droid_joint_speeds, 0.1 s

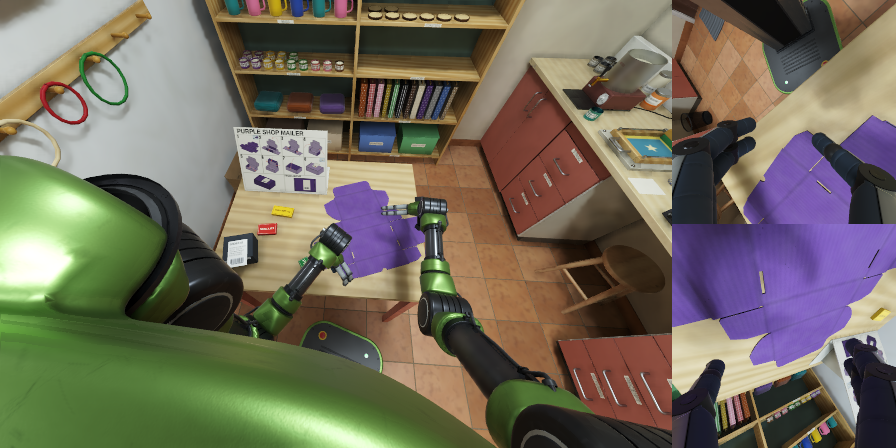R joints -12 24 66 -4 -54 -101, 695 -14 903, 22 64 -73, -64 66 39, 126, tips 0 -75 146, 12 74 147, -12 74 147. L joints -17 -14 116 -14 -102 -104, 336 108 894, -24 -38 -90, 40 80 -44, 61, tips 0 39 146, 12 -38 147, -12 -38 147. Torso joints 721. Base. Camera 96 26 1710, 46 19 -86, 38 -93 0

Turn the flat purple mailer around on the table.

[0.03, 0.20, -0.55, 0.00, 0.35, -0.01, 0.00, 0.000, 0.000, 0.000, 0.000, 0.000, 0.000, 0.000, 0.000, 0.000, 0.08, 0.11, -0.35, 0.01, 0.25, -0.02, 0.52, 0.000, 0.000, 0.000, 0.000, 0.000, 0.000, 0.000, 0.000, 0.000, 0.000, 0.000, 0.000, 0.00]
